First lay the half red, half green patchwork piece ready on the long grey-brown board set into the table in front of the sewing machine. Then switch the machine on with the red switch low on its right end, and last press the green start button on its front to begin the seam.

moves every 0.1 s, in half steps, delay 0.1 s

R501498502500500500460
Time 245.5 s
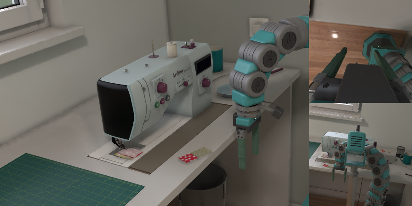C521 R551660526500600500558500582080e604575552

R500490500500500500460
R495478498500500500460
R487462498501502502460
R479446495506506506500
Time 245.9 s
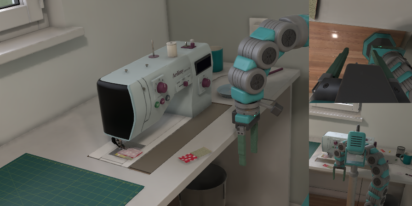C521 R551657525500600501558499582064e604574551

R474432494510512510500
R467418493514516513500
R451416490516518516500
R437426485516518516500
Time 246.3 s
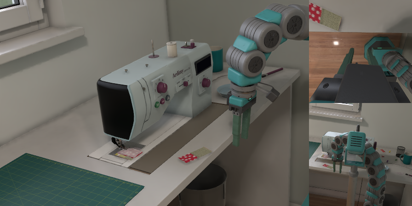C521 R544641524492599509566498576038e605571543

R422450479516518516500
R409476475516520516500
R414494477518520515500
R426504481517518518500
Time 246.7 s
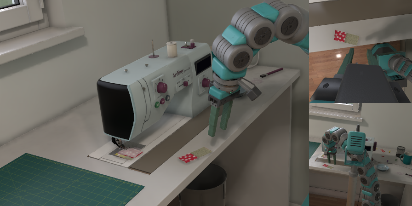C521 R526631519484596523576498565038e594572528

R441508484514516517500
R457506492511512512500
R472502495507506508500
hold
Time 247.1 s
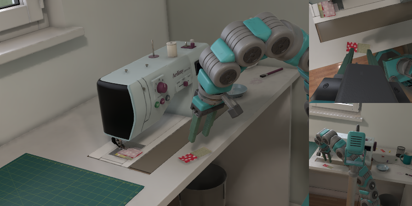C521 R514633516477591535582499557038e585578517

hold
hold
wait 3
R501498502
R501498502500502500500
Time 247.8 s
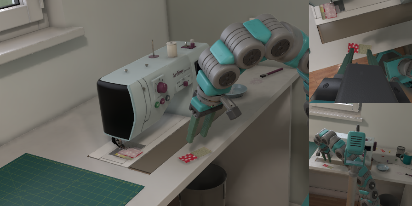C521 R514633515476591535583500556038e584579516

hold
hold
R502502504
R498522508
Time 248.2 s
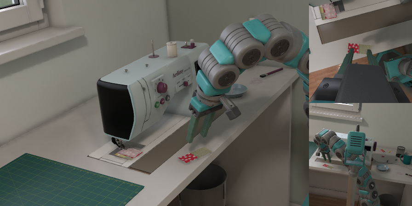C521 R514633516477591535583500556038e584579516

R492544511500502500500
R492552514
R492550514500502500500
R495532507
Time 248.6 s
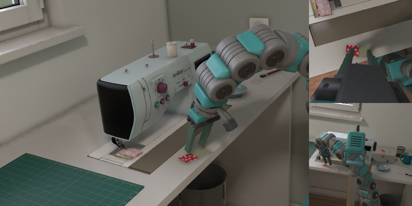C521 R512642518477591536584499555038e584581516

R499516503
hold
hold
R501500502498500501490
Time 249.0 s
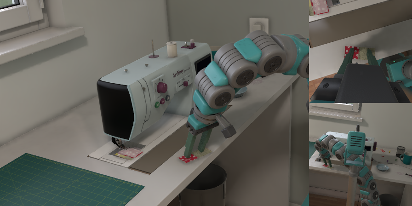C521 R512646518477591536584499554038e584582516

R501502502498500501490
R503502501500500500490
hold
R500502500500500500490
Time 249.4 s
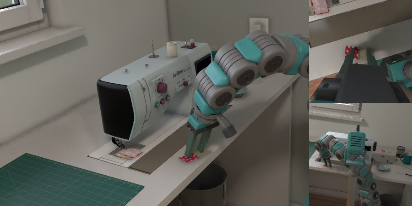C521 R512646518477591536584500554030e584582516

R501502502500500500490
R501502502500500500490
R501502502500500500491
R501502502499500498493
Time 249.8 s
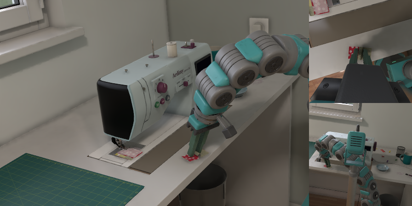C521 R512646518477590536584500554014e584582516

hold
R501502502500500500495
R501500502
R501488502
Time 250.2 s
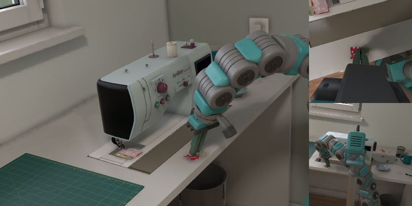C521 R512646518477590536584500554002e584582516

R497474504
R488460511498494501500
R476456518500486500500
R463468527500476500500
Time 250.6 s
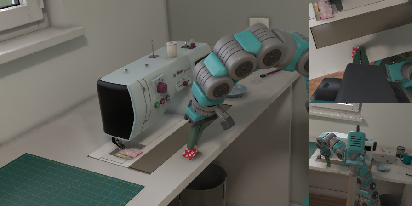C521 R510640520476591534582500557002e583581518

R454486532500470500500
R450498537500468500500
R449504535501468502500
R455518530501472502500e482500537
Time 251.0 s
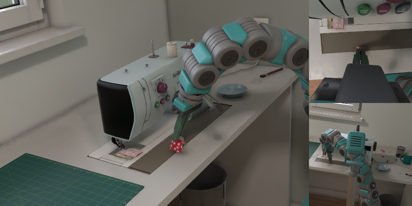C521 R499637527470591528567499574002e579579525

R463528525499480503500e483504532
R478534514
R491530509
R499520503
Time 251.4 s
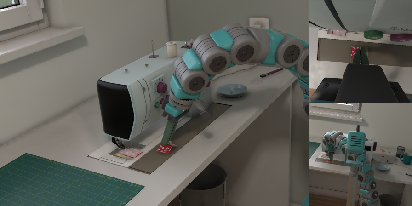C521 R492644531466591525558500581002e575580531

R501510502500498500500
R502504499
R502502499
hold
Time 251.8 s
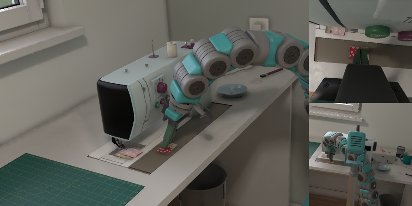C521 R492646532466591524558500582002e575581531

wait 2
R501504502
R501506502500500500540
R501506502500500500540
R501504502500500500540
R501504502500500500540
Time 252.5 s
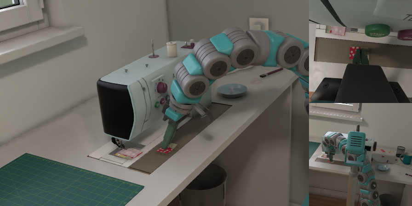C521 R492646532465590525557500582002e575581531

R501504502499500498540
R500504500499500498539
R500504500
hold
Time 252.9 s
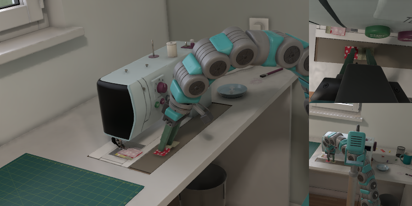C521 R492646532465591524557500582036e575581531

hold
hold
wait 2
R506488499
R512474498
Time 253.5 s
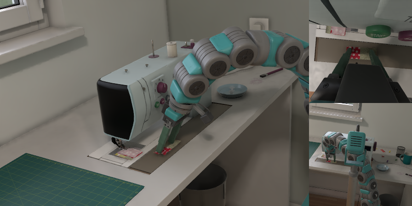C521 R492646531465591524557500582052e575581531

R522456499
R533446507
R549456535
R558474564500500500460
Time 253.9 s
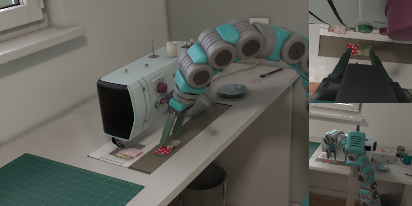C521 R497638532466591524557500582052e579578532

R564486579496502505460
R561496583492502507460
R562496584487502509500
R559496582484502513460e589490595
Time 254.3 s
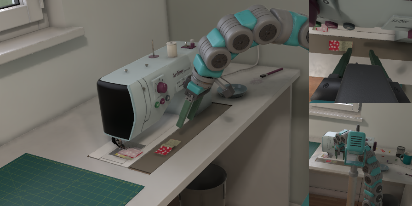C521 R510634548463590521558505582046e596572545

R559498582483500514463e591498598
R560500581483500514500e591508594
R560496581481502515500e592516593
R560498581481502515500e591522591
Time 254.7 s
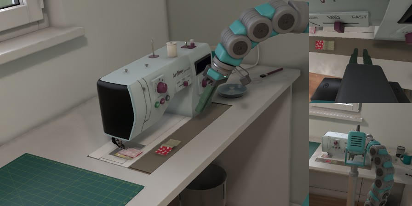C521 R523634566453587510556522580012e617572566

R559498582483502514500e588530589
R559496582483502514500e587542587
R559496582483502514500e586552583
R557498583483502514500e581560576
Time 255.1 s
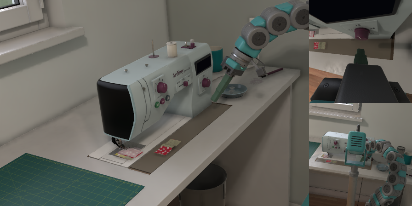C521 R536634583442582498553540574000e637579587

R545500587483502514500e566566574
R530500593483502514500e548570571
R500506591483502514500e512554564
R470508590483502514500e484532550
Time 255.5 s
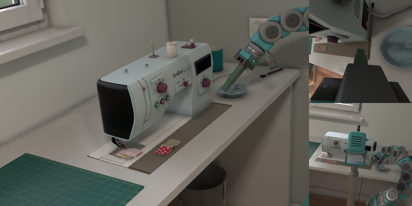C521 R546633602432573487548556567000e653594604

R452506574483502514500e468516541
R449506553484502513500e465512533
R456504536488502511500e471508523
R466502525491502509500e476504515
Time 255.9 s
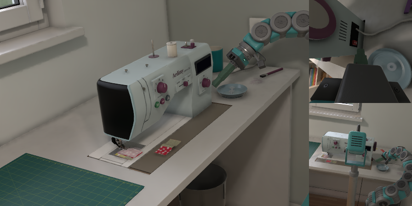C521 R538635618425562478541570558000e648600614

R483500514494502506500e489502506
Re497498499
hold
R499498498
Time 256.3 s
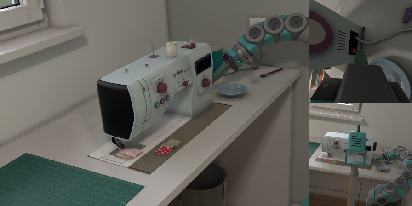C521 R534635622422558476538575554000e645601616

R496500497
R489504492
R482508487e485488490
R479506482
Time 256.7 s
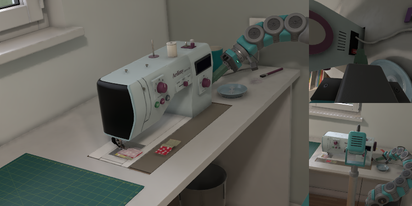C521 R533636621422558476539574554000e644600616

R480504481
R485500481
R490500485
R492500486
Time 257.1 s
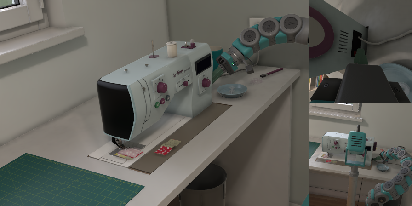C521 R528637617422558476539574554000e640598614

R491502484
hold
hold
hold
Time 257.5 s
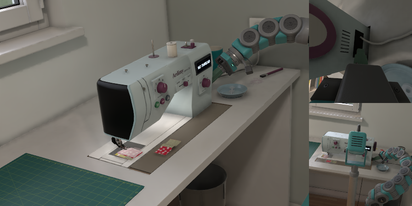C521 R527636616422558477539574554000e640597613

R507500501
R520496512
R541490521
R557484521
R570480491
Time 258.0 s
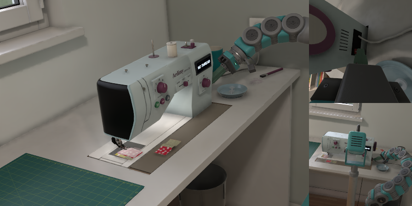C521 R532635619422558476538574555000e643598614

R579480452
R570480425
R552480412500500500500
R515478407
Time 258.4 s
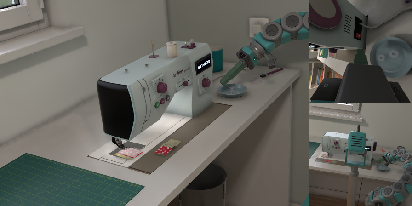C521 R547631610422558477538574555000e658599604

R481478403499502503500
R455480406498504505500
R444478410498506508500
R437478414498506508500
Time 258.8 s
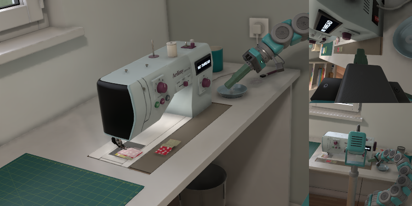C521 R545627590420556479538575554000e660593591

R436480412498506508500
R434478413496506509500
R435476415497506511500
R433478416499506510500
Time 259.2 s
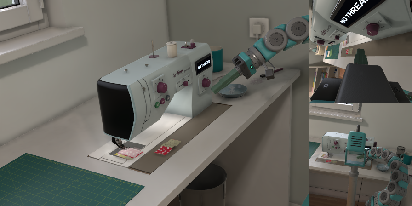C521 R531622571417552482537577551000e651584579

R434478418499508510500
R431478419497508511500
R428478419497506511500
R426478420499504510500
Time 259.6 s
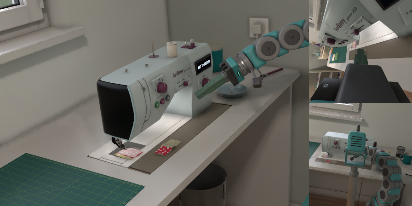C521 R517618553413547487536580548000e639578563

R430478422499502507500
R443484438
R454486454497500504500
R456494470
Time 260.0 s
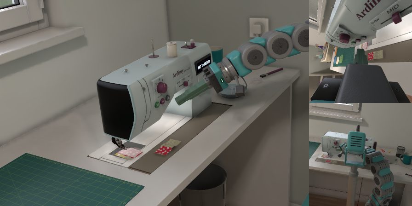C521 R502614537411544490534581547000e625577548

R455504484
R464506497
R475504505
R486500508
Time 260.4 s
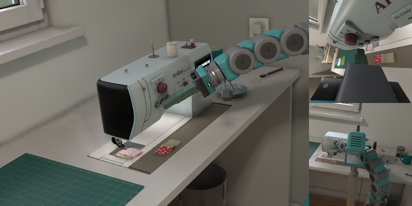C521 R493615532410543489534582547000e616577545

R490498508
R492498507
R494498506
hold
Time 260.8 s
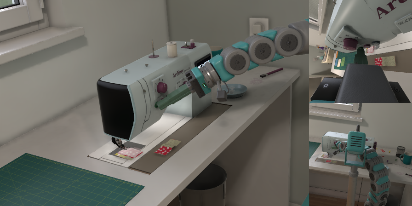C521 R490615533410543489533582547000e614577546

hold
R505498502
R517496498
R531494494
